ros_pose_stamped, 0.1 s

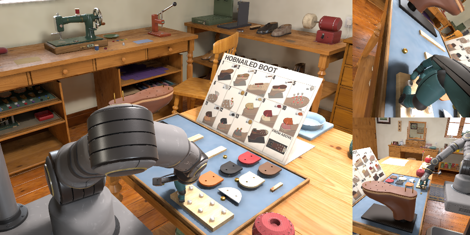R 336 0 18, 1 0 -100, 58 82 0, 9, tips 15 24 90, 15 55 91, 5 37 62. Base. Camera -140 -553 609, 58 69 -43, 76 -64 -1
pose: {position: {x: 0.3362, y: 0.0001, z: 0.0179}, orientation: {x: 0.302, y: 0.953, z: 0.000, w: 0.003}}
gripper: {position: 0.0088}
thumb: {thumb_x: 0.0146, thumb_y: 0.0243, thumb_z: 0.0902}
index: {index_x: 0.0148, index_y: 0.0548, index_z: 0.0908}
middle: {middle_x: 0.0052, middle_y: 0.0366, middle_z: 0.0622}
base: {forward: 0.0000, left: 0.0000, turn_left: 0.000}

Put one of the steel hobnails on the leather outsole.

pose: {position: {x: 0.3356, y: -0.0006, z: 0.0157}, orientation: {x: 0.302, y: 0.953, z: -0.001, w: 0.002}}
gripper: {position: 0.0050}
thumb: {thumb_x: 0.0150, thumb_y: 0.0265, thumb_z: 0.0902}
index: {index_x: 0.0148, index_y: 0.0509, index_z: 0.0918}
middle: {middle_x: 0.0051, middle_y: 0.0366, middle_z: 0.0623}
base: {forward: 0.0001, left: -0.0001, turn_left: 0.000}
